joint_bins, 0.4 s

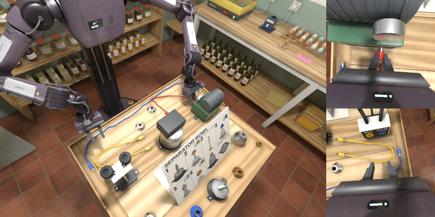R joints 5 58 -21 118 -65 -51 -68, 450 -295 129, 44 -8 -90, -11 -99 4, 36. L joints 57 52 -85 85 -45 -30 -72, 560 288 47, 39 4 -92, -1 -100 -5, 16. Torso joints 869. Base. Camera 852 -305 867, -37 41 -83, 67 74 7

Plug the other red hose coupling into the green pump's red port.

132 125 126 124 126 128 126 83 131 116 129 108 133 133 121 1 128 128 128 128
